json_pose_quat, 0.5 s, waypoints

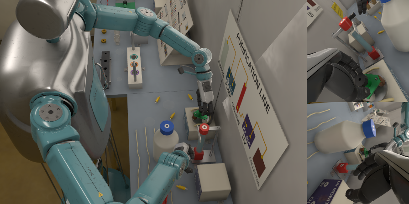R 428 -202 179, 47 -4 -88, 8 100 0, 35, tips 15 22 124, 21 72 125, 4 71 125. L 527 69 144, 0 0 -100, -22 98 0, 36, tips 15 -21 124, 21 -72 126, 4 -72 125. Base. Camera 252 -710 1146, 6 64 -77, 100 -8 1
{"right": {"position": [0.428, -0.202, 0.179], "rotation": [0.242, 0.041, 0.969, -0.012], "gripper": 0.035, "thumb": [0.015, 0.022, 0.124], "index": [0.021, 0.072, 0.125], "middle": [0.004, 0.071, 0.125]}, "left": {"position": [0.527, 0.069, 0.144], "rotation": [0.001, 0.110, -0.994, -0.002], "gripper": 0.036, "thumb": [0.015, -0.021, 0.124], "index": [0.021, -0.072, 0.126], "middle": [0.004, -0.072, 0.125]}, "base": [0.000, 0.000, 0.000]}

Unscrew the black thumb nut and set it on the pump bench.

{"right": {"thumb": [0.015, 0.021, 0.124], "index": [0.021, 0.071, 0.125], "middle": [0.004, 0.072, 0.125]}, "left": {"position": [0.526, 0.069, 0.145], "rotation": [-0.003, 0.092, -0.996, 0.000], "gripper": 0.026, "thumb": [0.015, -0.027, 0.124], "index": [0.021, -0.065, 0.125], "middle": [0.005, -0.067, 0.125]}}
